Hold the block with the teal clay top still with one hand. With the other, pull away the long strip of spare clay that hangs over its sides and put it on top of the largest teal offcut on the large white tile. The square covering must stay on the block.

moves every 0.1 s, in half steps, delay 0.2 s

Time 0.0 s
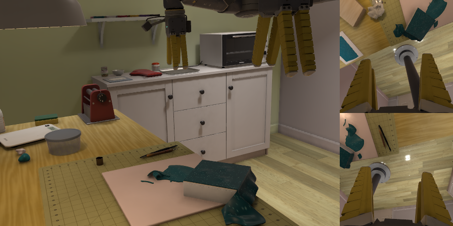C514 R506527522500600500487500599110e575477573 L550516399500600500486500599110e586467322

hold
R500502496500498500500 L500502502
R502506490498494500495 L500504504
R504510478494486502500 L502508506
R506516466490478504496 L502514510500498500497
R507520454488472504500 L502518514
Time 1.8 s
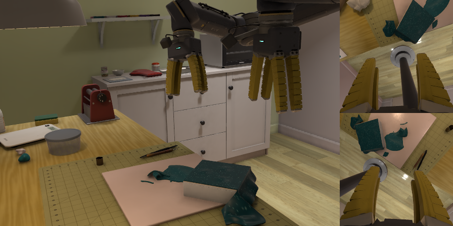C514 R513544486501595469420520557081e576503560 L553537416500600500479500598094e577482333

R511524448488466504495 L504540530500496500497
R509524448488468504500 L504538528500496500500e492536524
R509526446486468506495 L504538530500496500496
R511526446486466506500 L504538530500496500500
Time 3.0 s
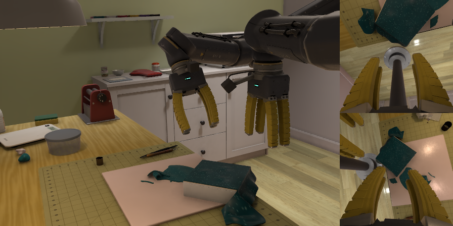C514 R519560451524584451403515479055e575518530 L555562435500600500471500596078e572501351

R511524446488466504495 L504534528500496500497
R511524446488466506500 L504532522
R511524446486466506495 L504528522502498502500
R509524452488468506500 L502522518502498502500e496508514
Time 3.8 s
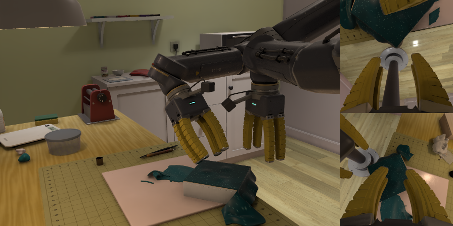C514 R523569431542577451423502437043e574513500 L557574444500600500467500594073e571509359

R500502496500498502500
hold
R500500500500500500500
hold
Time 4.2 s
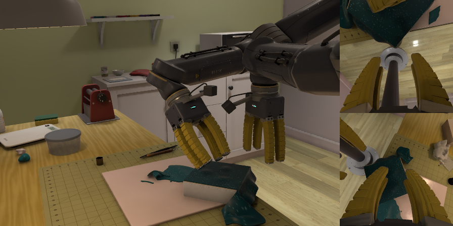C514 R523570429542577452425500434043e574512497 L557575444500600500467500594073e571509360

hold
L500502500500498500495
R500508502 L498510500
R500518502 L498518500500500500488e500502500
R500530500 L496532500e504508502
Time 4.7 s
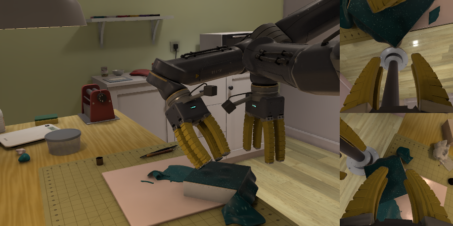C514 R523571429543577452425500434043e574511497 L557575444500600500466500594073e571510360

R500534500 L494542498500500500487
R500530500 L494546498
R500524500 L494540498
R500516498 L492532498
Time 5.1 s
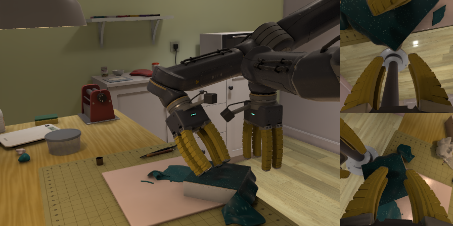C514 R524577429543576452425500434043e574510492 L555582444500600500466501594058e572513361

R502516500500500500497 L492528496
R504516502500500500496 L494520498
R504516502502500500508 L496512500
L498506500
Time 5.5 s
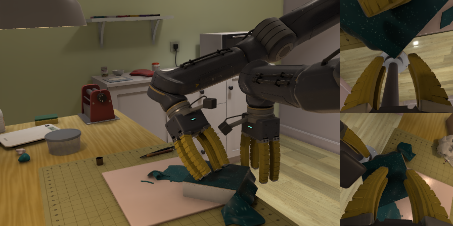C514 R523578429542576451425499434042e574508490 L554589444500600500466500594058e574516361

hold
L498500498500500500460
L498500500500500500460
L498500500500500500460
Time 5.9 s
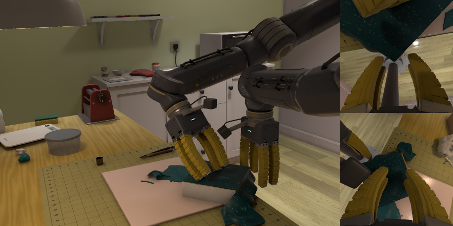C514 R523578429542577452425500434042e574508489 L554590444500600500466500594058e574516361

L500502500500500500460
L500502500500500500460
L500500500500500500465
L498500500
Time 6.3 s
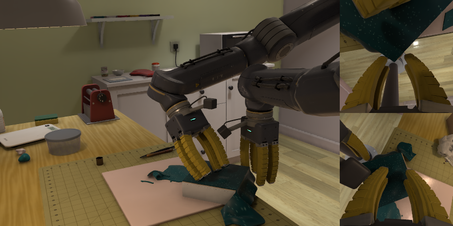C514 R523578429542577452425500434042e574508490 L554590444500600500466500594028e574516361

hold
hold
hold
hold
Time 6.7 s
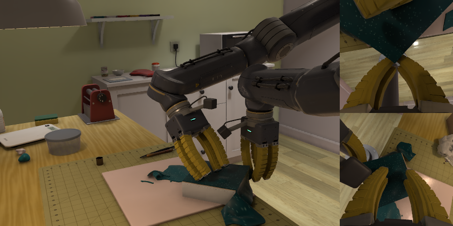C514 R523578429542577452425500434042e574508489 L554590443500600500466500594000e574516361

hold
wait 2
L502502502
L504502504
L508502504
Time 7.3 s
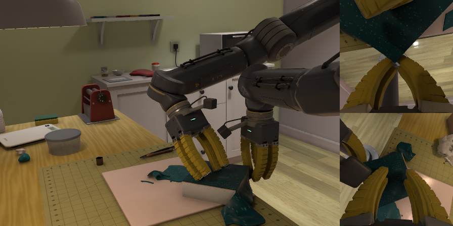C514 R523578429542577452425500434042e574507489 L554590443500600500466500594000e574516361

L514500506e496496502
L518500508e494490502
L524498510e492490504
L530494512e496494504
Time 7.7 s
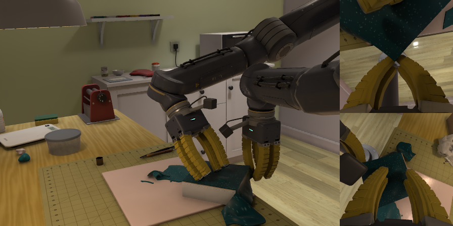C514 R523578429542577452425500434042e574508489 L555589444499600500466500594000e573514361

L524488508
L522480508
L524474510
L522464510
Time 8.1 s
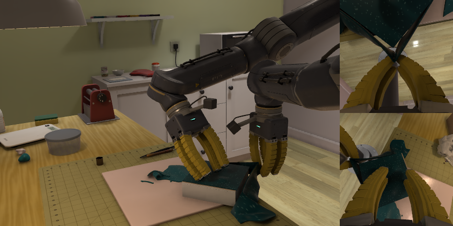C514 R523578429542577452425500434042e574507489 L561587446500600500466500594000e572513362

L518454510
L512444510
L508434510
L502424510
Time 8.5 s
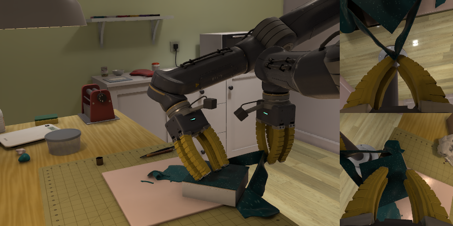C514 R523578429542577452425500434042e574507489 L565577448500600500466500594000e569508363

L496418512e478456508
L492414512e478454510
L494414512e478450510
R506514504 L494416512e478446512
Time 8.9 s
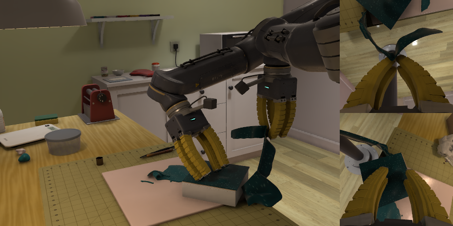C514 R523578429542577452425500434042e574507489 L565560450500600500466500594000e565499364

R504510504 L494418512e480448512
R502500506 L490424512
R500484510500500498510 L484434514
R492466518 L478448518
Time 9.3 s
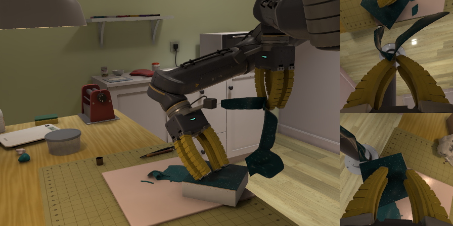C514 R523578429542577452425500434041e574509491 L563543453500600500467500594000e560488367

R482456526498500500511 L474458520
R473464538 L472472518
R465476549 L472482516
R463480553500500500510 L472488516
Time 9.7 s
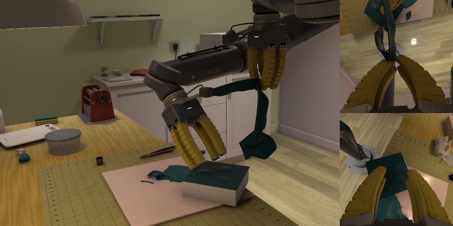C514 R520570435542577452425500434053e572508497 L558533457500600500466500594000e558480371

R477486538e484442476 L468486520
R490494518 L468486522
L480492512
hold
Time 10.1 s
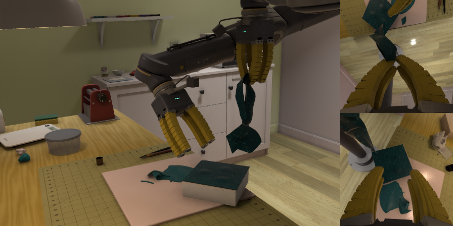C514 R514567442543576451425500434064e569498494 L552531461500600500466500594000e556477375

R500500500 L500500500
Re500494494
hold
hold
